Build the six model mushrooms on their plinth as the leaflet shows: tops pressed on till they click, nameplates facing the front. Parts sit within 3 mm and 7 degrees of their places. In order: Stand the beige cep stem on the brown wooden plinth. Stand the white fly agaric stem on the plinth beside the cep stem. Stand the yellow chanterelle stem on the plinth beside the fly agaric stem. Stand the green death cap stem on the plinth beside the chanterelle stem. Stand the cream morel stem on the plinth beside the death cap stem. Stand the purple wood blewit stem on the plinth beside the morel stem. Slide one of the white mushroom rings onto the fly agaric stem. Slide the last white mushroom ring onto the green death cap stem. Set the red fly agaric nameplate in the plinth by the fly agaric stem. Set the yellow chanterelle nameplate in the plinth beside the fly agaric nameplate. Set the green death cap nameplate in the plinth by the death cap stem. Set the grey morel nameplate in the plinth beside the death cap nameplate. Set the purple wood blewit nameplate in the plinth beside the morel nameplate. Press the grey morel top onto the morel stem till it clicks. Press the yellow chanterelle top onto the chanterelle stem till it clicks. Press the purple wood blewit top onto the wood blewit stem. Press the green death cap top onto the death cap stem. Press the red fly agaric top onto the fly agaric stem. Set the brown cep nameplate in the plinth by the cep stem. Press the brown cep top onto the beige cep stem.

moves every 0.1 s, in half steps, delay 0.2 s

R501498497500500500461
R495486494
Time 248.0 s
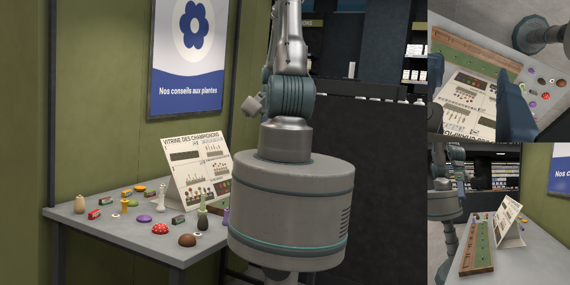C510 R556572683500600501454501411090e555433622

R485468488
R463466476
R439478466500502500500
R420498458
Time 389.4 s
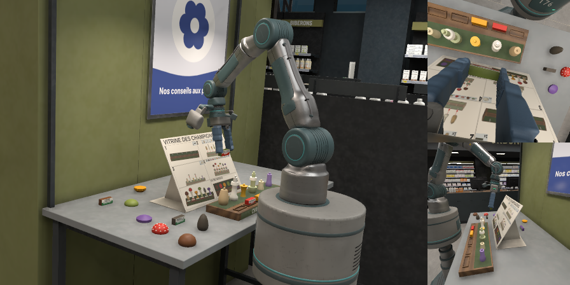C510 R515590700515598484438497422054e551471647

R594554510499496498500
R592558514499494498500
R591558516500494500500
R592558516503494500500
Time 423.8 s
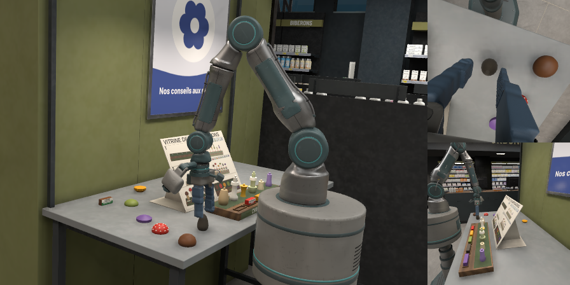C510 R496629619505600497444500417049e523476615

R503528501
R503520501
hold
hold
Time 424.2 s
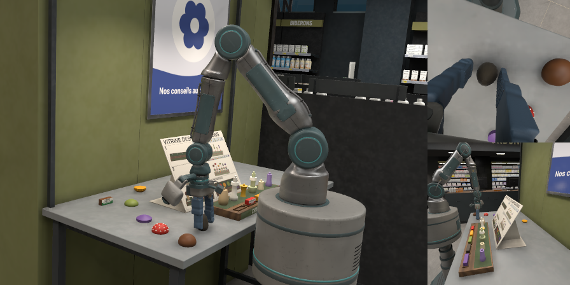C510 R496640619506600497444500417049e515483617

hold
hold
hold
hold
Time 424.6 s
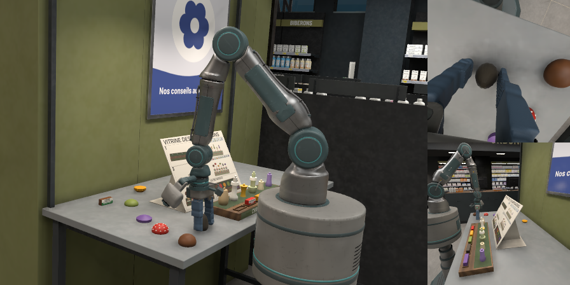C510 R496641619505600497444500417049e513483617

hold
R501500502
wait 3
R503498501498500501477
hold
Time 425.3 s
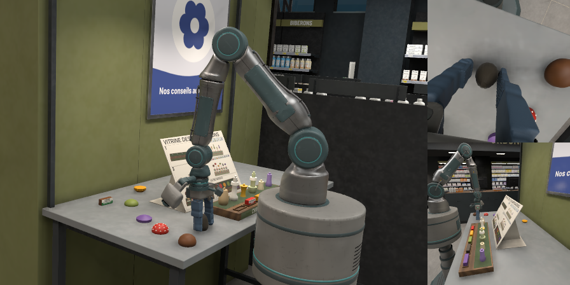C510 R496641619505600497444500417049e513484617

R503498501500500500500
hold
hold
hold
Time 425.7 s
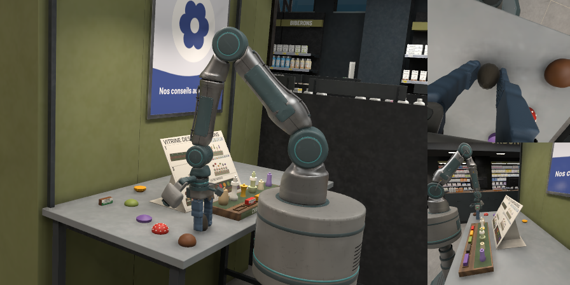C510 R496642619505600496444500417037e513484618

R508474504
R515452512
R532438529
R547438548
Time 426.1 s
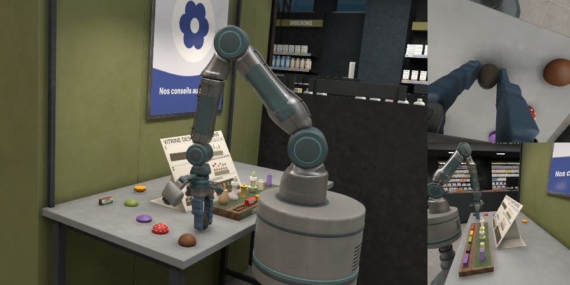C510 R496640619505600496444500417036e515482618

R558444564
R566456571
R568466575
R566470578
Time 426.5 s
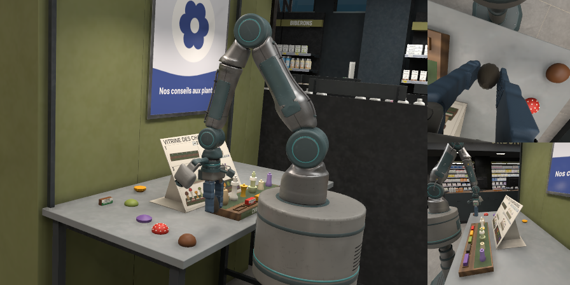C510 R507626631504600496444499417036e530472622

R566474581
R564476582
R562476583
R559474586
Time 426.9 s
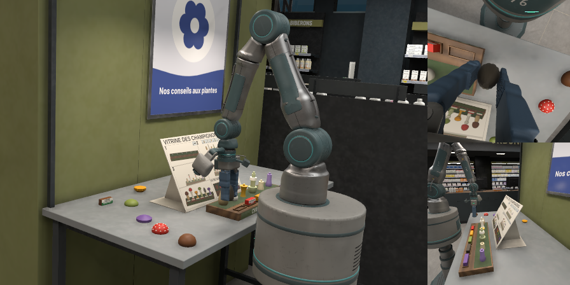C510 R518621645504600496444499417036e544467629

R557474587
R554476589
R552476590
R549474592
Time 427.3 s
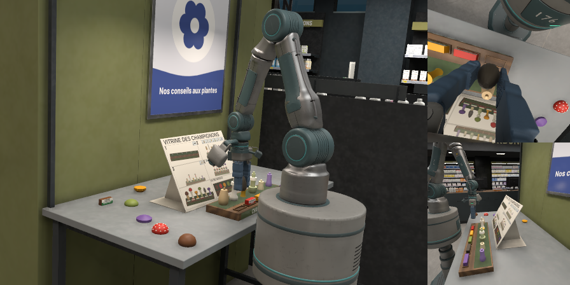C510 R531616664504600496444499417036e555465635

R546474592
R545476593
R543476594
R541476595
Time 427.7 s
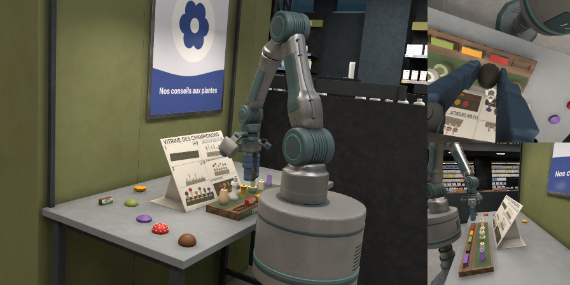C510 R543610685505600496444499417036e562466640

R537478596
R535482597
R533490598
R532498599
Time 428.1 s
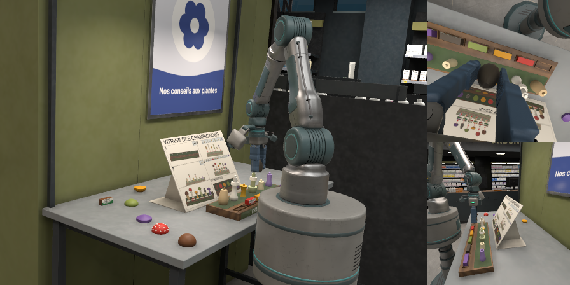C510 R550606703505600496444500417036e566468648

R528514597
R522528589
R516548569
R511560548504498499500
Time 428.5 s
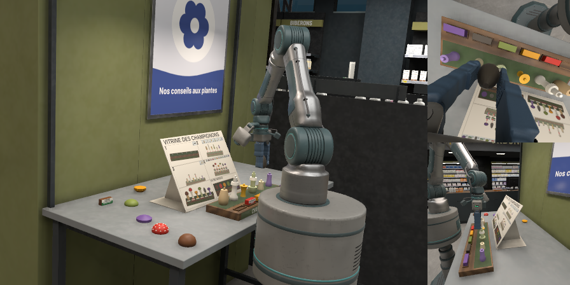C510 R557607727506600496444500417036e568475660

R505556525
R503542508
R500522500
R501506497
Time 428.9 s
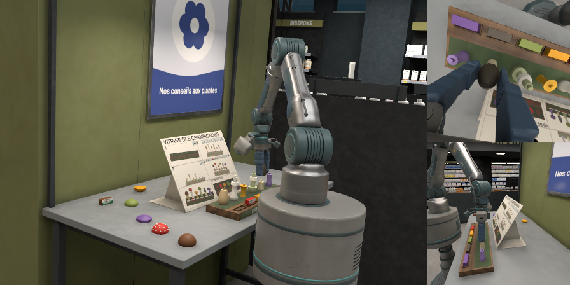C510 R559619736506600497444501417036e568484673

hold
hold
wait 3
R499496496
hold
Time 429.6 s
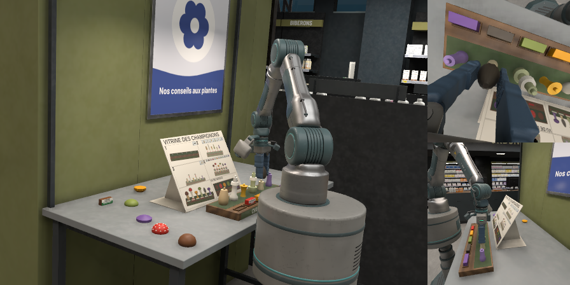C510 R559621736506600498445501417036e567486674

hold
R501498497
hold
R501500497500502500500
R501502497498502501500
R502506496
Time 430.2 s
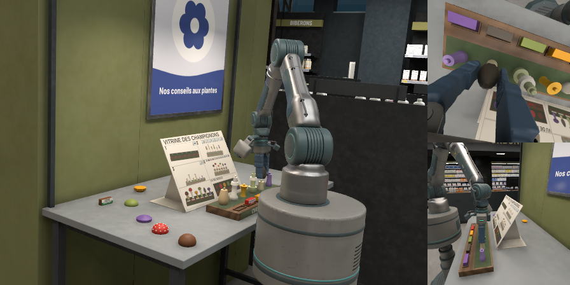C510 R559621736506600497445501417036e567486674

R502508496
R501510497
R501510497
R501508497
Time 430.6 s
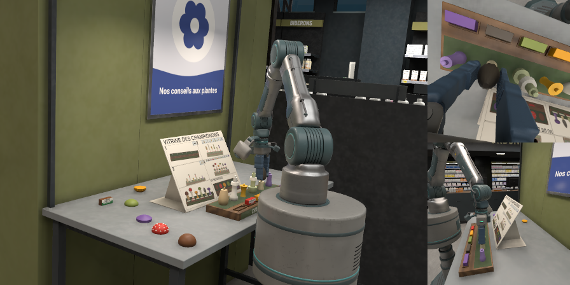C510 R559623736505600496444500417036e567487675

R501508497
R501508497
R501512497
R501508497
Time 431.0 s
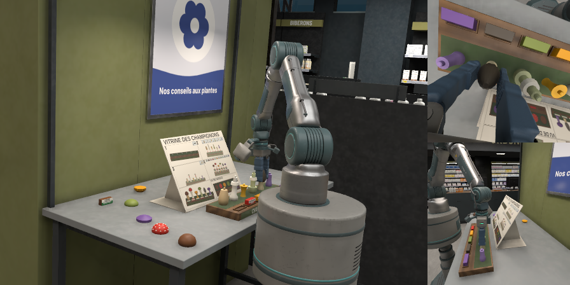C510 R559625736506600497444501417036e567488676

R501502497
R501498497
hold
hold
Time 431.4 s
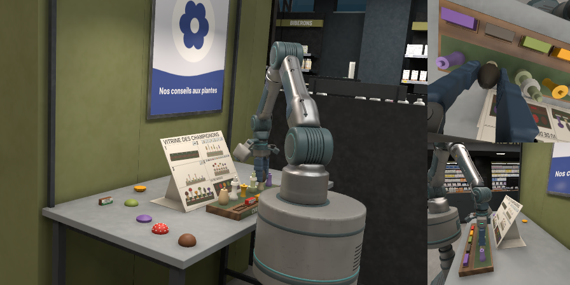C510 R559625736506600497444501417036e567488677

R501496497
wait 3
R502496496500500500512
hold
R501498497
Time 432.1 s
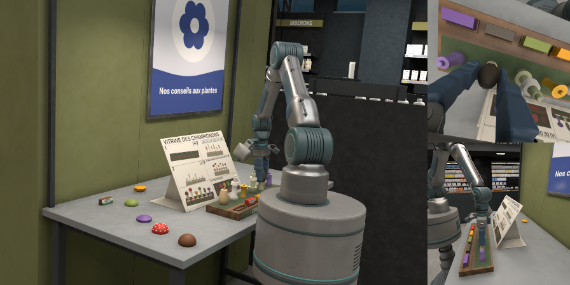C510 R559625736505600497444500417036e567488676

hold
hold
hold
R499484496500500500514
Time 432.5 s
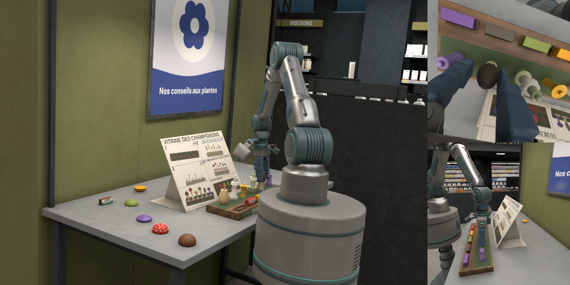C510 R559625736505600496444500417049e567488676

R498472494
R499464496
R499462496
R487446495
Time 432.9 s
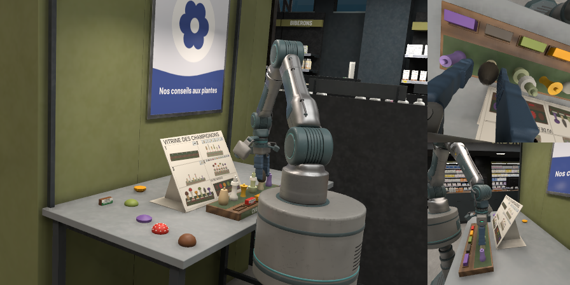C510 R559622736506600496444500417055e567487675

R467428491
R443422483500502500500
R423428480
R412436478500504500500
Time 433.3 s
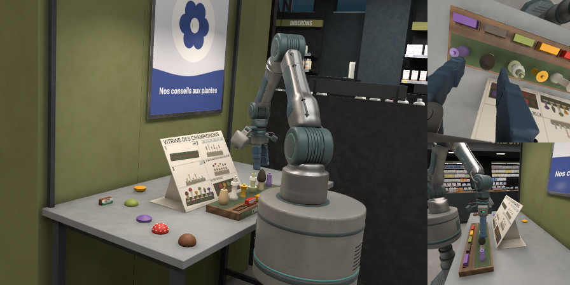C510 R554609735505600497444500417063e567481669

R408438479
R409438478500502500500
R409440479
R409440479498502501500
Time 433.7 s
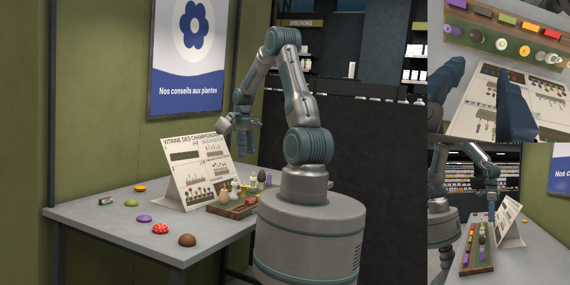C510 R535596731506600497442501419063e560476660

R409438479
R409440480501502502500
R407442478501502502500
R404446481500500503500
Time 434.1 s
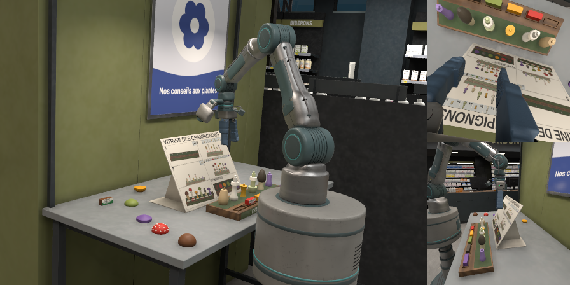C510 R515583727506600497441501419063e554475655

R400452486499496506500
R397460492499494508500
R395462495500492510500
R396466496500490510500
